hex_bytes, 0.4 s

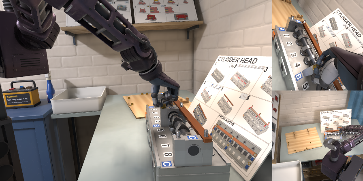R 77 164 514, 0 100 0, 87 0 50, 3, tips 15 28 90, 17 49 92, 5 38 58, -8 35 52, -18 33 48. Base. Camera 294, -1 21 98, 100 5 0

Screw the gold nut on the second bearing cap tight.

8067FF804800800800E427E478B81F7F3895825800800800800800800800800800800800800
